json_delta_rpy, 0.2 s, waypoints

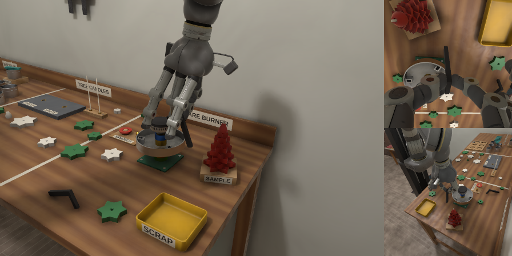R 544 -206 985, -8 12 -99, -99 -15 6, 1, tips 0 -12 175, 30 96 175, 0 12 177, -30 96 175. Camera 65 -576 1239, 74 52 -43, 59 -80 5

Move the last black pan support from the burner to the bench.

{"arm": {"position": {"x": -12.0, "y": -34.3, "z": 0.9}, "rotation": {"roll": -13.9, "pitch": -1.6, "yaw": 22.3}, "grip": 0.00, "thumb": {"thumb_x": 0.0, "thumb_y": 20.4, "thumb_z": -10.9}, "index": {"index_x": 0.0, "index_y": -1.3, "index_z": 0.8}, "middle": {"middle_x": 0.0, "middle_y": -32.7, "middle_z": -18.2}, "ring": {"ring_x": 0.0, "ring_y": -1.3, "ring_z": 0.8}}}
